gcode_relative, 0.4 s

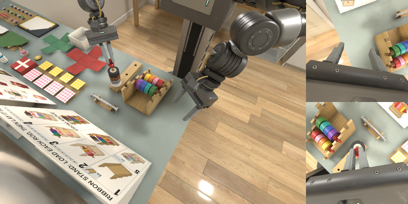R 604 -108 993, 22 39 -89, 87 -50 0, 10. L 623 244 982, 40 -23 -89, -50 -87 0, 66. Camera 903 304 1437, -45 -29 -84, -58 81 3

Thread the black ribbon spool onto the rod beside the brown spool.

T1 G91 G1 X4.3 Y7.6 Z-4.5 A0.0 B0.0 C0.0 S0.0
